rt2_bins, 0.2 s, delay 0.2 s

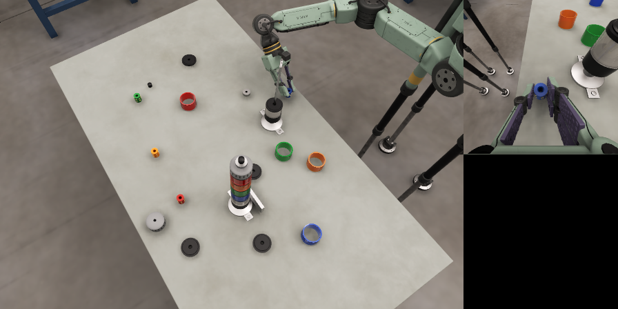R 529 -364 44, -1 71 -70, 100 2 0, 23. Base. Camera 1137 211 1117, -24 -38 -89, -84 55 -1

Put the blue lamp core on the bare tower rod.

0 135 129 163 127 128 130 218 128 128 128
